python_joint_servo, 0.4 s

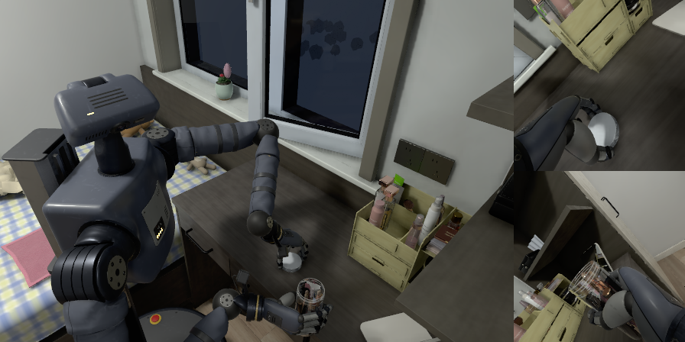R joints 11 32 -49 125 132 64 -24, 522 -103 135, 82 57 -10, 57 -82 3, 35, tips 15 22 125, 20 82 127, 4 63 125, -13 77 121, -27 82 109. L joints 89 27 -118 118 45 -89 131, 469 117 15, 0 0 -100, -87 -50 0, 59, tips 16 -10 125, 24 -84 125, 5 -84 125, -10 -40 62, -21 -40 56. Torso joints 604. Base. Camera 402 -620 880, -5 82 -57, 100 6 0
right.servo_j([0.195, 0.555, -0.864, 2.182, 2.301, 1.116, -0.416])
right.gripper.move(0.035)
right.move_thumb(0.015, 0.022, 0.125)
right.move_index(0.020, 0.082, 0.127)
right.move_middle(0.004, 0.063, 0.125)
right.move_ring(-0.013, 0.077, 0.121)
right.move_little(-0.027, 0.082, 0.109)
left.servo_j([1.558, 0.476, -2.054, 2.062, 0.790, -1.549, 2.287])
left.gripper.move(0.059)
left.move_thumb(0.016, -0.010, 0.125)
left.move_index(0.024, -0.084, 0.125)
left.move_middle(0.005, -0.084, 0.125)
left.move_ring(-0.010, -0.040, 0.062)
left.move_little(-0.021, -0.040, 0.056)
torso.move(0.604)
base.move(0.000, 0.000, 0.000)

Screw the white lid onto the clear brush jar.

right.servo_j([0.196, 0.555, -0.864, 2.184, 2.303, 1.118, -0.419])
right.gripper.move(0.021)
right.move_thumb(0.014, 0.054, 0.117)
right.move_index(0.021, 0.072, 0.127)
right.move_middle(0.005, 0.053, 0.121)
right.move_ring(-0.013, 0.074, 0.121)
right.move_little(-0.027, 0.075, 0.110)
left.servo_j([1.563, 0.478, -2.050, 2.067, 0.795, -1.552, 2.284])
left.gripper.move(0.045)
left.move_thumb(0.021, -0.063, 0.106)
left.move_index(0.021, -0.054, 0.120)
left.move_middle(0.005, -0.056, 0.117)
left.move_ring(-0.010, -0.040, 0.059)
left.move_little(-0.021, -0.040, 0.053)
